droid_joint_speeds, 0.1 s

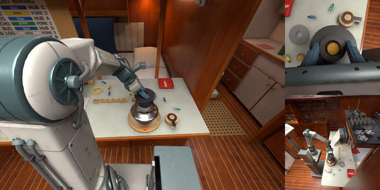R joints 65 2 -28 120 -42 51 -86, -76 -408 227, -54 -19 -82, -32 95 -1, 59. Torso joints 556. Base. Head -89 43. Camera -75 67 653, 2 -73 -68, -100 -2 0

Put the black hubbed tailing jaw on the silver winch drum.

[0.01, 0.10, -0.02, 0.09, -0.04, -0.17, 0.10, 0.56, 0.000, 0.000, 0.000, 0.00, 0.00, 0.00]
